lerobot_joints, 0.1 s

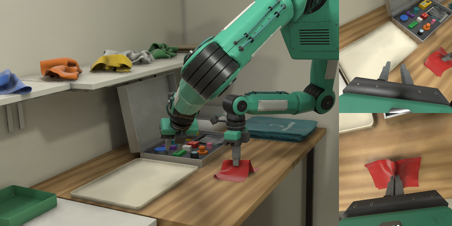R joints 7 9 -55 100 12 -96 55, 341 7 43, -1 1 -100, 1 -100 -1, 2. L joints 23 65 -66 118 34 -30 13, 461 240 152, 47 -45 -76, -76 -64 -9, 30. Torso joints 842. Base. Camera -279 1518 585, 50 -84 -21, -87 -50 -4
{"right_j1.pos": 7.0, "right_j2.pos": 9.3, "right_j3.pos": -54.7, "right_j4.pos": 100.2, "right_j5.pos": 11.7, "right_j6.pos": -96.4, "right_j7.pos": 55.2, "right_grip.pos": 2, "left_j1.pos": 23.2, "left_j2.pos": 64.6, "left_j3.pos": -66.0, "left_j4.pos": 117.7, "left_j5.pos": 33.6, "left_j6.pos": -30.5, "left_j7.pos": 13.1, "left_grip.pos": 27, "t1.pos": 842.4, "forward.pos": 0.0, "left.pos": 0.0, "turn_left.pos": 0.0}

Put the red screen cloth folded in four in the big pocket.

{"right_j1.pos": 7.1, "right_j2.pos": 9.2, "right_j3.pos": -54.6, "right_j4.pos": 101.0, "right_j5.pos": 11.8, "right_j6.pos": -97.5, "right_j7.pos": 55.3, "right_grip.pos": 0, "left_j1.pos": 23.2, "left_j2.pos": 64.6, "left_j3.pos": -66.0, "left_j4.pos": 117.7, "left_j5.pos": 33.6, "left_j6.pos": -30.5, "left_j7.pos": 13.0, "left_grip.pos": 27, "t1.pos": 842.4, "forward.pos": 0.0, "left.pos": 0.2, "turn_left.pos": 0.0}
